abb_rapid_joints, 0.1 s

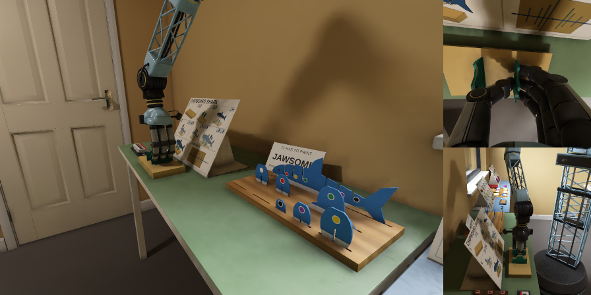R joints 33 88 43 93 92 -49 14, 671 -24 67, -9 -7 -99, -73 -67 11, 0, tips 0 -13 175, 30 9 178, 0 7 178, -30 6 178. Torso joints 814. Camera -100 -380 298, 96 15 -25, 15 -99 -2
MoveAbsJ [33.3,88.2,43.2,92.7,92.3,-49.4,14.5], vmax, fine, tool0;
g_MoveTo 0.0;
Set_thumb [0.0,-12.9,174.6];
Set_index [30.3,8.6,177.5];
Set_middle [0.0,7.5,177.7];
Set_ring [-30.3,6.5,177.7];
Set_torso [814.4];

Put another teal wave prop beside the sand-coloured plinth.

MoveAbsJ [32.7,88.5,43.2,91.7,93.1,-50.2,13.9], vmax, fine, tool0;
Set_thumb [0.0,5.0,165.1];
Set_index [30.3,-1.6,173.3];
Set_middle [0.0,-3.1,173.4];
Set_ring [-30.3,-4.8,172.7];
